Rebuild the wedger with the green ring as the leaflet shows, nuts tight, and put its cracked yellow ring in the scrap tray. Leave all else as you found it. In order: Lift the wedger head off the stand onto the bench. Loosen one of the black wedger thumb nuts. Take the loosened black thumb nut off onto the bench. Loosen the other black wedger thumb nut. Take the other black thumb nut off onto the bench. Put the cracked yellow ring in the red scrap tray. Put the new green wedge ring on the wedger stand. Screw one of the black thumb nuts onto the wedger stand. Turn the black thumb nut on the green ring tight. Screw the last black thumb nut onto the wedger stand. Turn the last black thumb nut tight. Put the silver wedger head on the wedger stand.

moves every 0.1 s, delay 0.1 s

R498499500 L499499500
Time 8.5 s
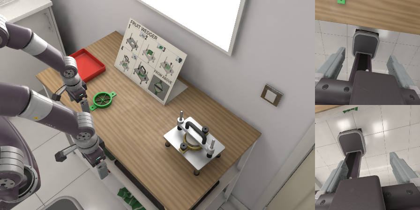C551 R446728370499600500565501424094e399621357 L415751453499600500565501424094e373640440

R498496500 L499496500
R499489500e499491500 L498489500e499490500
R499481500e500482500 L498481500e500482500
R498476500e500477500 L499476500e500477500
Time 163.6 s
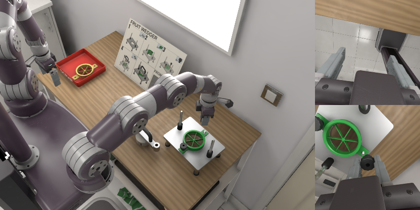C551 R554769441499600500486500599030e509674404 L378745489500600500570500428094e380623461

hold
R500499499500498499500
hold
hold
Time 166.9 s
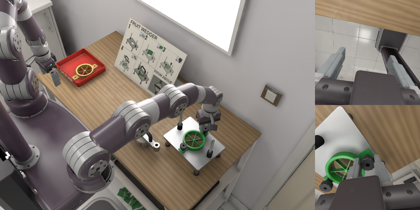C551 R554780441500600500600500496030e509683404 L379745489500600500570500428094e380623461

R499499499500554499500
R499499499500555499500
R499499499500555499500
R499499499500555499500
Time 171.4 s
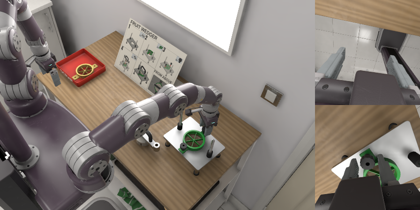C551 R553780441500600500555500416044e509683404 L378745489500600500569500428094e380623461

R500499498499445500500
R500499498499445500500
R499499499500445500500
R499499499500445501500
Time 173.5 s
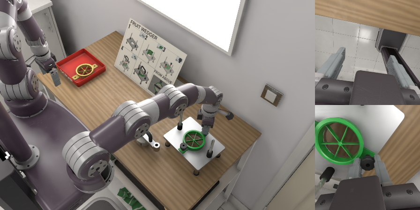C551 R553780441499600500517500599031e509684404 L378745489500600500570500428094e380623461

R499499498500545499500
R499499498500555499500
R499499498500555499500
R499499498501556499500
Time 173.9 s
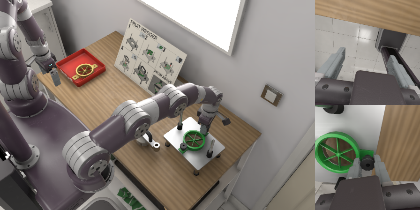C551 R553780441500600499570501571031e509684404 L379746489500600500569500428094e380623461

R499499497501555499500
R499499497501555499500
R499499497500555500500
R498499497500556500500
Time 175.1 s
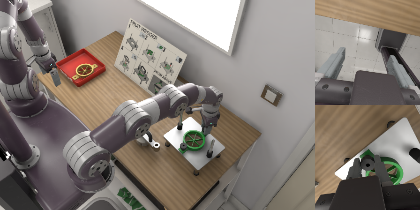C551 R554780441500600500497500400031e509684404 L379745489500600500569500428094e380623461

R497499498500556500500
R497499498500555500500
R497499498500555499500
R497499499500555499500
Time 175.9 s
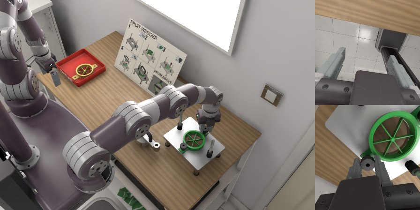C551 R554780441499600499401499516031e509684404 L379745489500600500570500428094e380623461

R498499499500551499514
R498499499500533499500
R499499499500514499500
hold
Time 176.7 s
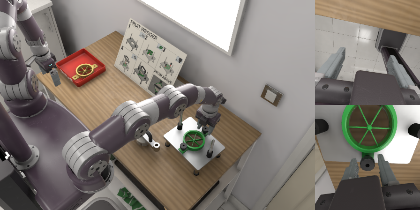C551 R553780441500600499421500561045e509684404 L379745489500600500569500428094e380623461

R499499499500477500500
R499499499500455500500
R499499499500445501500
R500499499500446501500
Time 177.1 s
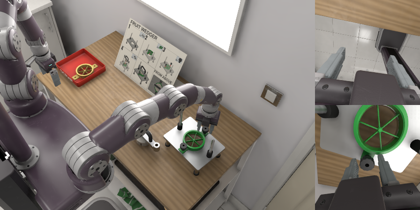C551 R553780441499600499400499505045e509684404 L378745489500600500569500428094e380623461

R500499498500445500500
R500499499500445500500
R499499499500445500500
R499499499500445501500
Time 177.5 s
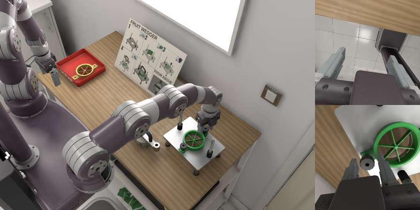C551 R553780441500600499420500440045e509684404 L378745489500600500569500428094e380623461

R499499498500445501500
R500499498499445500500
R500499499500445500500
R499499499500445500500
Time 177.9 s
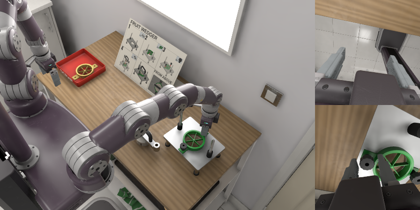C551 R553780441500600500498500400045e509684404 L378745489500600500569500428094e380623461

R499499499500445500500
R499499499499445500500
R500499499499445501500
R500499499499445501500
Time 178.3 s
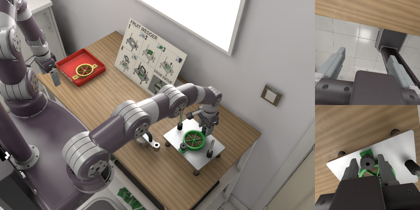C551 R553780441500600499570500429045e509684404 L378745489500600500569500428094e380623461

R499499498500446500500
R499499499500445500500
R499499499500445500500
R499499499500445500500
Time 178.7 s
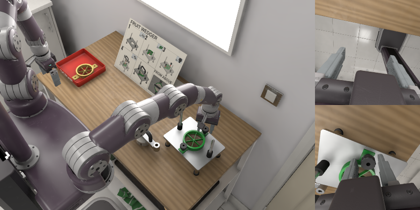C551 R553780441500600500600500491045e509684404 L378745489500600500569500428094e380623461

R500499498500445500500
R500499498499445500500
R500499499499445500500
R499499499500445501500
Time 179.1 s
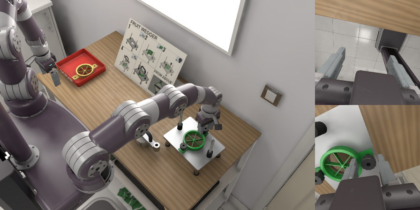C551 R553780441500600500569500572045e509684404 L378745489500600500569500428094e380623461

R499499499500445501500
R499499499500449500500
R499499499500467500500
R500499499500487500500
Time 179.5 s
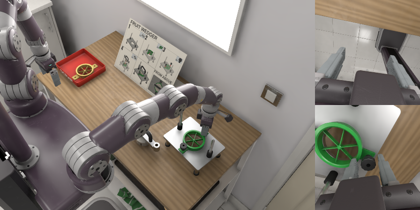C551 R553780441500600500519501598045e509684404 L378745489500600500569500428094e380623461

hold
R500499499500500500460
R499498499500500500460
R499499498500500500460
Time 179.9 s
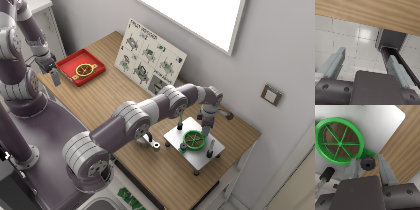C551 R553780441500600499517501599030e509684404 L379745489500600500570500428094e380623461

R499499498501501500490
R499499498501501500490
R499499498500500500490
hold
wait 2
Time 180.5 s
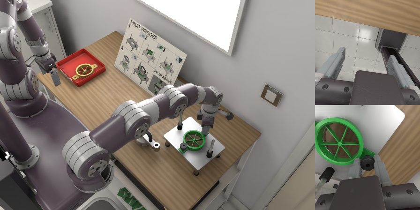C551 R553780441500600500517500599030e509684404 L378745489500600500570500428094e380623461

hold
R499499498500522500500
R499499498500545500500
R499499498500555499500
R499499498500555499500
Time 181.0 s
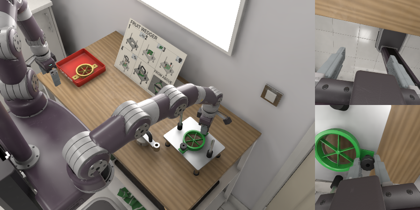C551 R553780441500600500570500571030e509684404 L379746489500600500570500428094e380623461

R499499498501555499500
R499499497501556499500
R499499497501556499500
R498499497500556499500
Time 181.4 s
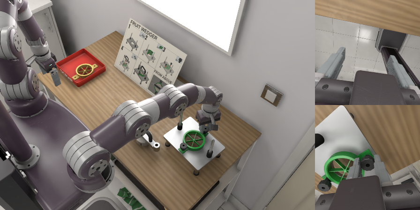C551 R554780442500600500600500509030e509684404 L379746489500600500570500428094e380623461

R498499497500555499500
R498499497500555499500
R498499497500556499500
R498499497500556499500
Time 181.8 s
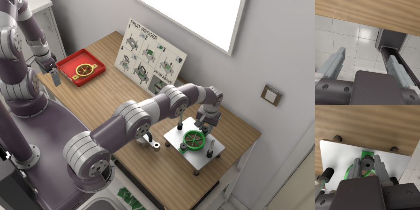C551 R554780442500600500576500435030e509684404 L379745489500600500570500428094e380623461

R498499497500555499500
R497499497500555499500
R497499498500555499500
R497499498500555500500
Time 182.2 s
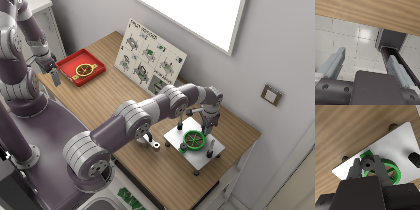C551 R554780441500600500507500400030e509684404 L379745489500600500569500428094e380623461

R497499498500555500500
R497499498500556500500
R497499498500556500500
R497499498500556500500
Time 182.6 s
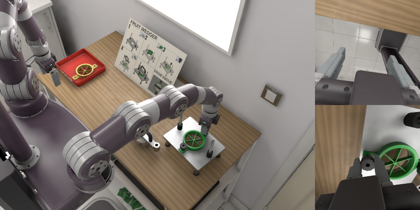C551 R554780441500600500426500433030e509684404 L379745489500600500569500428094e380623461

R497499499500555500500
R497499499500555500500
R498499499500555499500
R498499499500556499500
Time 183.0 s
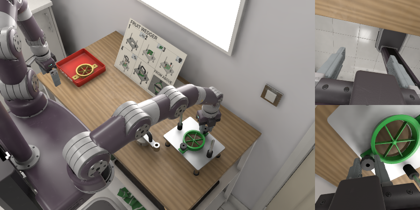C551 R554780441499600499400499506030e509685404 L379745489500600500570500428094e380623461

R498499499500556499500
R498499499500551499514
R498499499500533499500
R499498499500513499500
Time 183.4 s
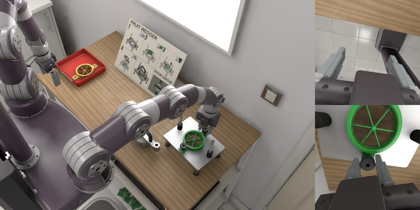C551 R553780441499600500420500560044e509684404 L379745489500600500570500428094e380623461

hold
hold
hold
R499500499500478500500
R499499499500455500500
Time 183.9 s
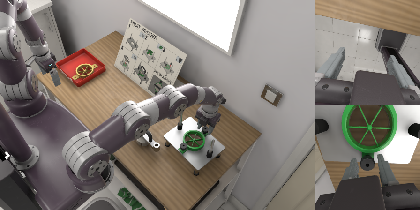C551 R553780441500600499419500559044e509684404 L378745489500600500569500428094e380624461

R499499499500445500500
R500499499500445501500
R499499498499445501500
R500499498500445500500
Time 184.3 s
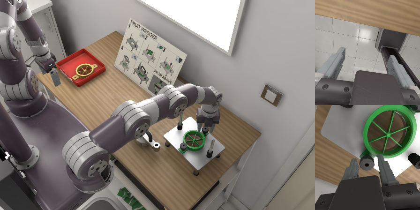C551 R553780441499600499403499475044e509685404 L378745489500600500569500428094e380623461

R500499499500445500500
R499499499500446500500
R499499499500445501500
R499499499500445501500
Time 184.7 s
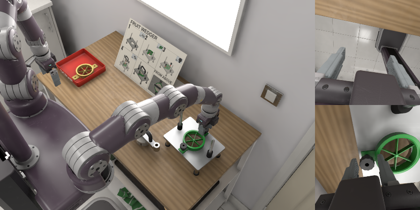C551 R553780441500600499441500419044e509684404 L378745489500600500569500428094e380623461

R500499498499445500500
R500499499500445500500
R499499499500445500500
R499499499500445500500
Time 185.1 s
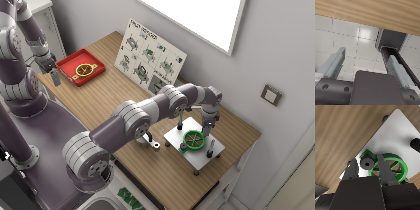C551 R553780441500600500527500404044e509684404 L378745489500600500569500428094e380623461

R499499499499445500500
R500499499499445501500
R500499499500445501500
R499499498500445500500
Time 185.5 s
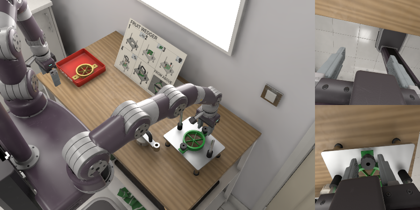C551 R553780441500600500588500453044e509684404 L378745489500600500569500428094e380623461

R499499498500445500500
R499499499500445500500
R500499499500445500500
R500499499500445500500
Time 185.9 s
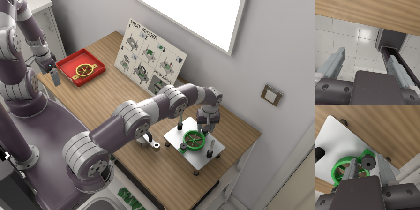C551 R553780441500600500598500520044e509684404 L378745489500600500570500428094e380623461

R499499499499445500500
R499499499499445500500
R499499499500445500500
R500499498500445501500
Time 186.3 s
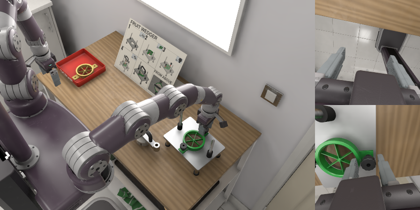C551 R553780441500600500545500589044e509684404 L378745489500600500569500428094e380623461

R500499498500445500500
R499499499500449500500
R499498499500467500500
R499499499500487500500
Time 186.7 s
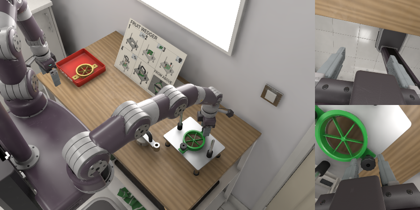C551 R553780441500600499482500598044e509684404 L378745489500600500569500428094e380623461

hold
R500499499500500500460
R500499499500501500460
R500499498500501500461
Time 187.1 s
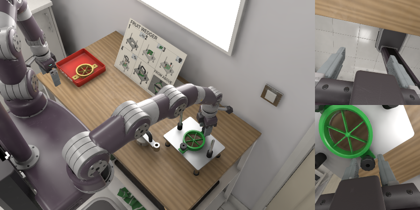C551 R553780441500600499477501597031e509684404 L378745489500600500569500428094e380623461

hold
hold
hold
R499499499501522500500
R499499499501544500500
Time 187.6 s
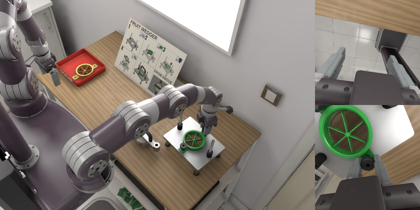C551 R553780441500600499480501598031e509684404 L378746489500600500570500428094e380623461

R499499499501554500500
R499499498501555499500
R499499498501555499500
R499499498501555499500
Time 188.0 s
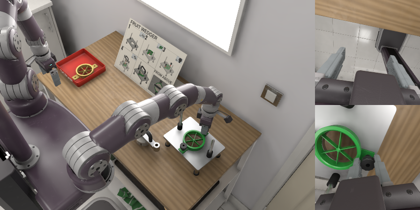C551 R553780442500600500563500578031e509684404 L379746489500600500570500428094e380623461

R499499497501555500500
R499499497501555500500
R499499497500555499500
R499499497500555499500
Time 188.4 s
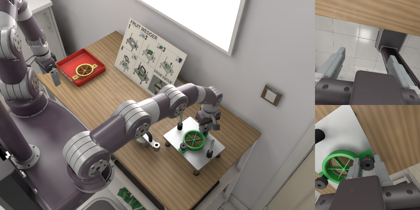C551 R554780442500600500598500519031e509684404 L379746489500600500570500428094e380623461

R498499497500555499500
R498499497500555499500
R498499497500555499500
R497499497500555499500
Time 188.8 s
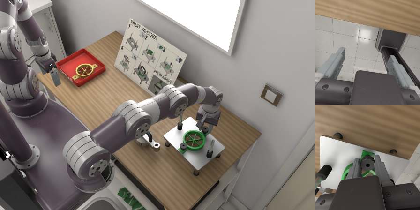C551 R554780442500600500582500443031e509684404 L379745489500600500569500428094e380623461

R497499497500555500500
R497499497500556500500
R497499497500555500500
R497499498500555500500
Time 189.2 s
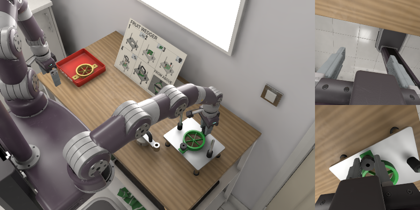C551 R554780441500600500516499401031e509684404 L379745489500600500569500428094e380623461

R497499498500555500500
R497499498500555500500
R497499498500554500500
R497499499501555499500
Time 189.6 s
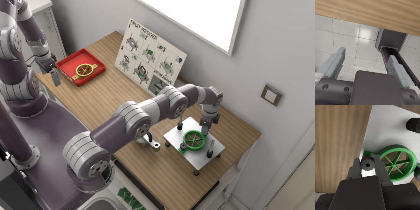C551 R554780441500600499433499426031e509685404 L379745489500600500569500428094e380623461

R497499499501555499500
R497499499501555499500
R497499499501555499500
R498499499501555499500
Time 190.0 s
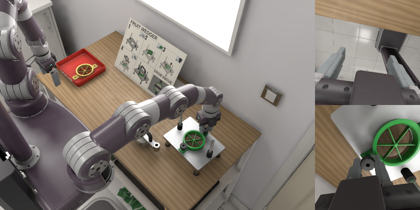C551 R554780441499600499401499486031e509684404 L379745489500600500569500428094e380623461

R498499500500555499500
R498499500500552499514e500499501
R498499499500533499500
R499499499500513499500
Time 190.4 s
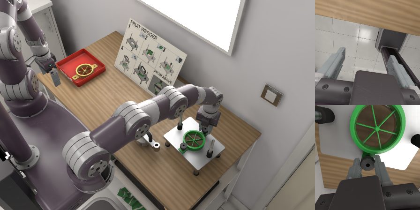C551 R553781441499600499418500557044e510684404 L379745489500600500570500428094e380624461

hold
hold
hold
R499499499500477500500
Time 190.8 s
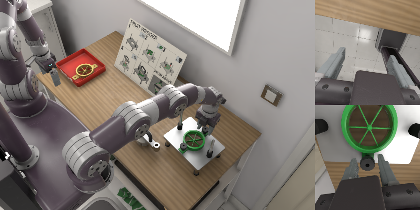C551 R553781441500600499419500559045e510684404 L378745489500600500569500428094e380624461

R499499499500455501500
R499499499500446501500
R500499499500446500500
R499499498500445500500
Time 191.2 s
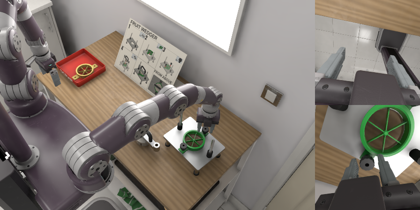C551 R553781441500600499400500496045e510684404 L378745489500600500569500428094e380624461

R499499498500444501500
R500499499500445501500
R500499499500445500500
R499499499500445500500
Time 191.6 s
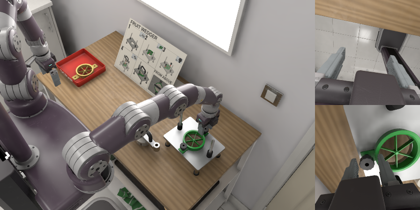C551 R553781441500600499434499425045e510684404 L378745489500600500569500428094e380624461

R499499499500445500500
R500499499500445500500
R500499499499445500500
R500499499499445501500
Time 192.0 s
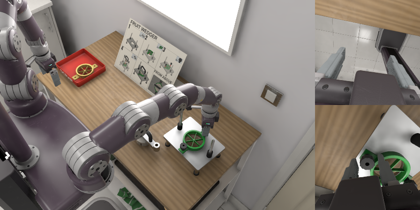C551 R553781441500600499518499402045e509684404 L378745489500600500570500428094e380624461

R499499499500445501500
R499499498500445500500
R499499498500446500500
R500499499500445500500
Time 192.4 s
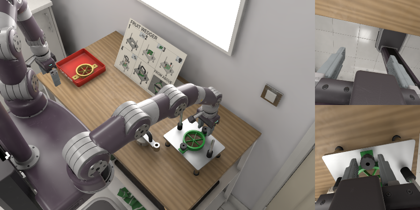C551 R553781441500600500583500444045e510683404 L378745489500600500569500428094e380624461

R499499499499445500500
R499499499499445500500
R499499499500445500500
R500499499500445501500
